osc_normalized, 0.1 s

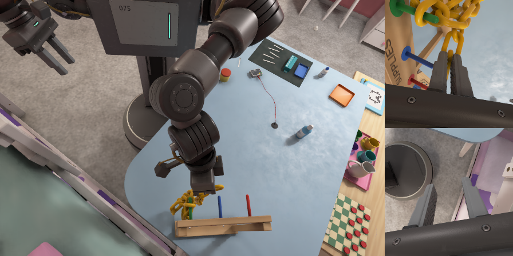R 368 -194 360, 16 37 -91, 99 -12 12, 36. L 675 183 266, 27 26 -93, -96 6 -27, 7. Base. Camera 774 89 793, -45 10 -89, 4 99 9

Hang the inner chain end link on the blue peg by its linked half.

[0.000, 0.000, 0.000, 0.000, 0.000, 0.000, 0.34, 0.029, 0.001, -0.001, -0.005, -0.008, 0.000, 1.00, 0.000, 0.000, 0.000]
